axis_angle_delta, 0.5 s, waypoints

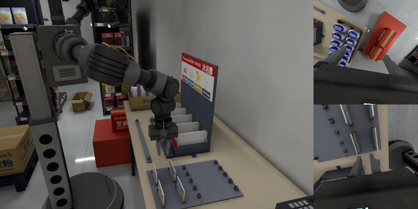R 345 -576 107, 0 1 -100, -98 21 0, 24. L 494 343 449, 0 0 -100, 0 100 0, 110. Base. Camera 25 -1207 607, 39 84 -38, 90 -43 -1

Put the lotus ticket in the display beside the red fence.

right position: -7.0 -12.3 -2.5; rotation: -0.95 0.01 -0.30 0.2
left position: 0.0 0.0 0.0
base: 0.0 0.0 0.0
